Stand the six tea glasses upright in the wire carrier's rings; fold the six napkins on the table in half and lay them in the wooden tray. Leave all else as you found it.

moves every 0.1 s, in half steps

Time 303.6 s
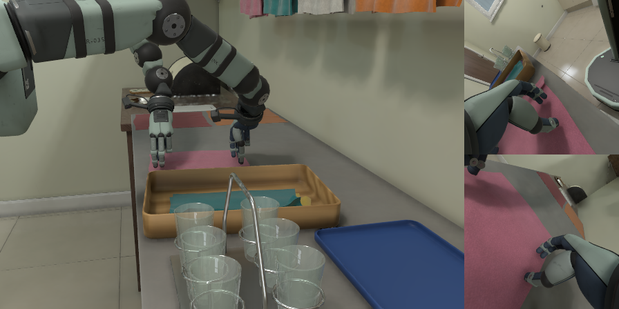C517 R503580508500600500482500598040t513513605i520566605m506566605r492534555e471497435 L455580501500600500481500598040t512487605i520434605m505435605r492466555e422472545

L499508497500502500500
hold
hold
hold
R497500498
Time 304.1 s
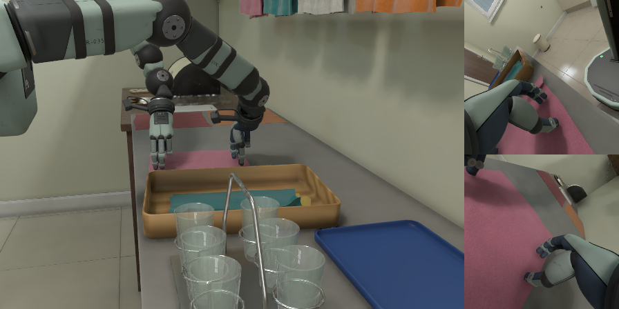C517 R503580508500600500482500598040t513513605i520566605m506566605r492534555e471498435 L455581501500600500482500598040t512487605i520434605m505435605r492466555e423473545

R497502498 L498502499
R498506496 L498504499
R499506497 L498506499
R499506497 L499506497
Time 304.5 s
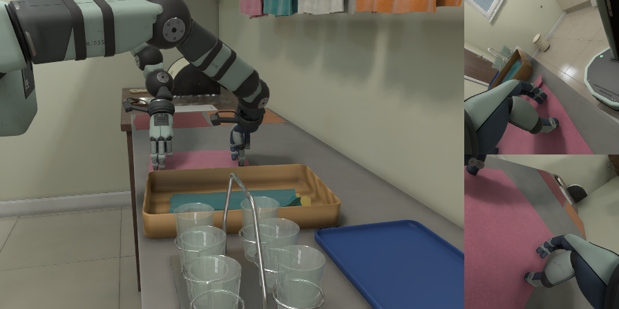C517 R503581508500600500482500598040t513513605i520566605m506565605r492534555e471499435 L455582501499600500482500598040t512487605i520434605m505435605r492466555e423473545

R498504496 L499504497
R498506496t500500499m499501500 L499504497
R498506496500500500500 L498506499
hold
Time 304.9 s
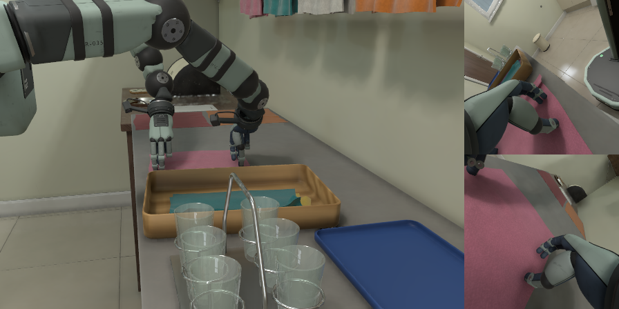C517 R503582508500600500482500598041t512512604i520566605m505565605r492534555e471499435 L455582501500600500482500598041t512488604i520434605m505435605r492466555e423474545

Rt500501500 L500504500t501499500
Ri500499500
Rt501501500 Lt501498500
Rm500501501 L498504499
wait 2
Rt500504500i500497500m500497500 Lt500496500i500503500m500503500
Rt500505500i500495500m500496500 Lt500495500i500505500m500505500
Rm500496500
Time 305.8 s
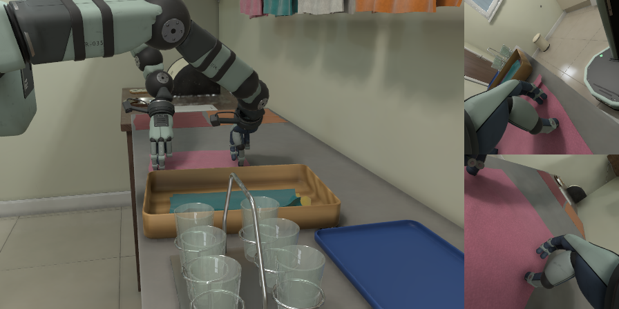C517 R503582508500600501482499598039t513514604i520565605m505565605r492534555e471499435 L455582501500600500482500598039t512488604i520435605m505436605r492466555e423474545

Rt500504500i500496500m500496500 Lt500495500i500505500m500505500
Rt500504500i500495500m500496500 Lt500495500i500504500m500504500
Rt500504500m500496500 Li500505500m500504500
Rt500504500i500495500m500496500 Lt500494500i500505500m500504500
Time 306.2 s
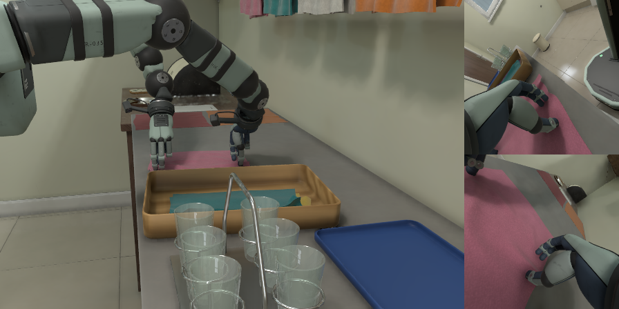C517 R503581508500600501482499598031t513517604i520562605m505559605r492534555e471499435 L455582501500600500482500598033t512487605i520441605m505442605r492466555e423474545

Rt500504500i500495500m500496500 Li500505500m500504500
Rt500505500i500495500m500496500 L498502499t500498500i500505500m500504500
Rt500505500i500494500m500496500 Li500505500m500504500
Rt500505500i500499500m500496500 L499504497i500505500m500504500
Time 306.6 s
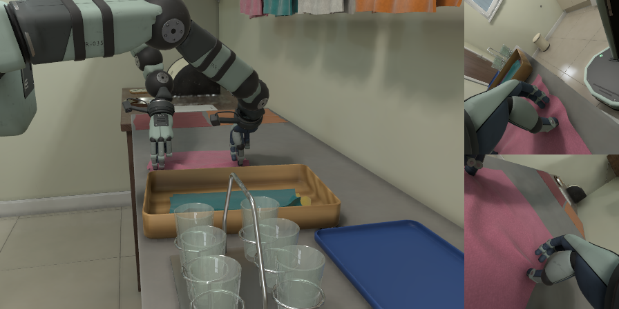C517 R503581508500600501482499598024t513521605i520560606m505555605r492534555e471499435 L455582501500600500482500598027t512486605i520446606m505447605r492466555e423474545

Rt500505500m500495500 Li499506500m500504500
Rt500504500m500495500 Li499506499m500505500
R499506495t500505500m500495500 Li499507499m500505500
Rt500505500m500495500 Li500507499m500505500
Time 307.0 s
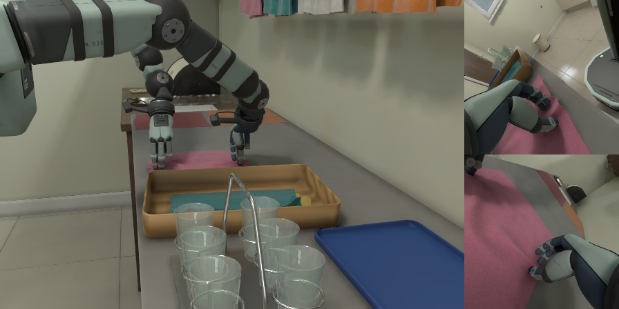C517 R503581508500600501482499598018t513525605i520562606m505549605r492534555e471499435 L455582500500600500482500598021t512486605i520451605m505453605r492466555e423474545

Rt500506499m500495500 Li500505500m500505500
Rt500507499m500495500 Li500505500m500505500
Rm500495500 Li500505500m500505500
Rt500504500m500495500 Li500506499m500505500
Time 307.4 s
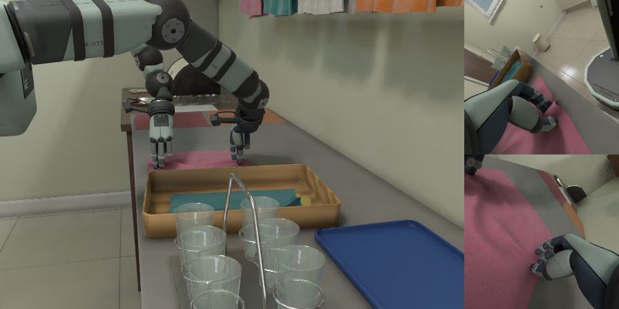C517 R503581508500600501482499598008t513531604i520561606m505543605r492534555e471499435 L455582500500600500482500598015t512486605i520457606m505459605r492466555e423474545

Rt500503501m500495500 L497506501t500494499i500503499m500501499
Rt500504500m500499500 Lt501482497i498506498m499505497r500500499
Rt500507499 L498504499t502470492i496509496m499510494r500500497
Rt500509498i499496499m499495498 Lt504465487i496511494m498513492
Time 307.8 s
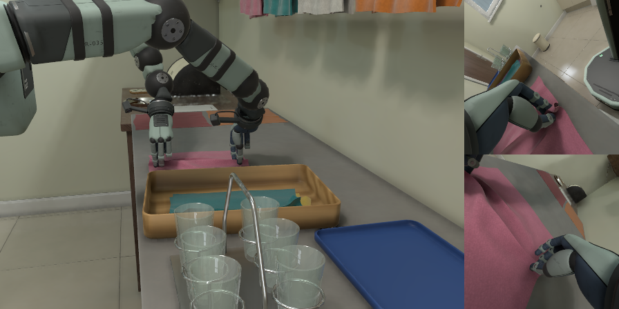C517 R503581508500600500482500598007t513532605i520560606m506542606r492534555e471499435 L455582501500600500482500598000t512476604i518464603m504464603r492466554e423474545

Rt502519493i499490498m498489495r500500498 Li497511494m499511493
R498506496t503529485i498485496m497484491 L501504498t504472488i497512493r500500498
Rt504532482i498486496m496481489r500500497 Lt504472488m498511494r500500498
Rt502530483 Lt503471488m498511493r500500498
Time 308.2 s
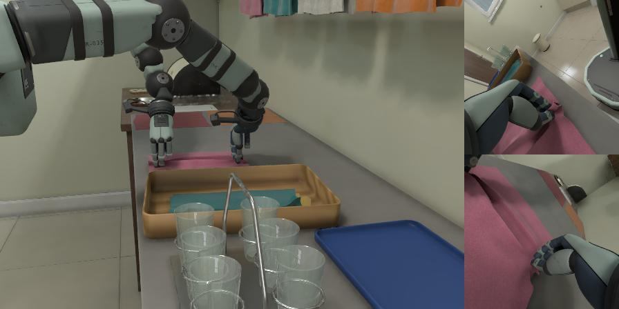C517 R503581508500600500482500598000t516539603i519550603m506539605r492534553e471499435 L455582501500600500482500598000t513475604i519464603m505465603r492466551e424474545

Ri499492497r500500498 Lr500500498
Rm498490493r500500498 Lt503470487r500500498
R498504499t501523486m500498498r500500498 Lt503469487r500499498
Rr500500498 Lr500499498
